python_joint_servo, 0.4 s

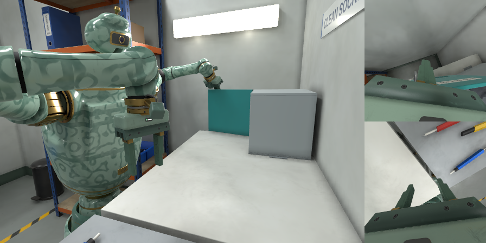R joints 124 52 -98 118 -112 111 -132, 463 -220 951, 0 0 -100, -32 -95 0, 59. L joints 76 121 -52 108 -134 91 -146, 335 701 1044, 27 58 -77, 91 -42 1, 0. Torso joints 200. Base. Camera 746 -562 1137, -47 86 -20, 88 47 -3
right.servo_j([2.173, 0.907, -1.703, 2.058, -1.957, 1.946, -2.306])
right.gripper.move(0.059)
left.servo_j([1.332, 2.105, -0.907, 1.893, -2.331, 1.596, -2.548])
left.gripper.move(0.000)
torso.move(0.200)
base.move(0.000, 0.000, 0.000)

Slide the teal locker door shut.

left.servo_j([1.407, 2.195, -0.899, 2.148, -2.288, 1.656, -2.518])
